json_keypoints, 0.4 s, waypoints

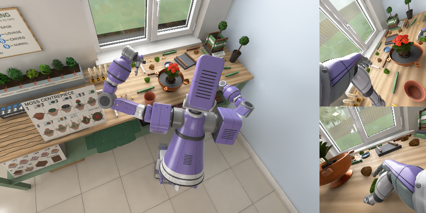R 589 -117 831, -27 77 -58, 95 33 0, 43, tips 15 7 125, 15 86 125, 6 43 75, -10 40 66. L 420 369 1133, 1 1 -100, -99 15 0, 96, tips 15 15 121, 21 -109 123, 4 -109 124, -13 -109 120. Base. Camera -389 218 1947, 54 -2 -84, 10 -99 9
{"right": {"points": [621.8, -210.0, 899.8, 559.7, -127.6, 830.9, 619.3, -107.0, 830.7], "thumb": [15.0, 6.9, 124.6], "index": [15.4, 86.4, 125.2], "middle": [6.1, 43.4, 74.7], "ring": [-10.1, 40.5, 66.0]}, "left": {"points": [418.9, 368.6, 1252.8, 362.1, 377.7, 1132.5, 476.9, 360.9, 1133.0], "thumb": [15.5, 14.9, 121.0], "index": [21.3, -108.6, 122.5], "middle": [3.8, -109.3, 123.9], "ring": [-12.9, -109.4, 120.1]}, "base": [0.0, 0.0, 0.000]}

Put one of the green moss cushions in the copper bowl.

{"right": {"points": [635.2, -248.5, 998.5, 573.0, -166.1, 929.6, 632.8, -145.4, 929.5], "thumb": [15.0, 7.0, 124.6], "index": [15.4, 86.9, 125.1], "middle": [6.6, 43.4, 74.6], "ring": [-10.1, 40.4, 66.1]}, "left": {"thumb": [15.5, 15.1, 120.9], "index": [21.2, -109.1, 122.9], "ring": [-12.8, -109.2, 120.2]}}
